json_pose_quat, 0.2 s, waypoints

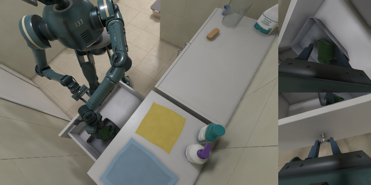R 396 -55 45, 59 50 -64, 65 -76 2, 34. L 608 4 72, 28 -6 -96, -92 26 -29, 74. Base. Camera 778 316 878, -41 -4 -91, 17 98 -12
{"right": {"position": [0.396, -0.055, 0.045], "rotation": [0.142, -0.847, -0.317, -0.403], "gripper": 0.034}, "left": {"position": [0.608, 0.004, 0.072], "rotation": [0.096, -0.600, 0.786, -0.112], "gripper": 0.074}, "base": [0.000, 0.000, 0.000]}

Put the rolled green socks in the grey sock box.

{"right": {"rotation": [0.141, -0.847, -0.317, -0.403], "gripper": 0.000}, "left": {"position": [0.597, 0.000, 0.109], "rotation": [0.095, -0.600, 0.787, -0.111]}, "base": [0.000, 0.000, -0.001]}
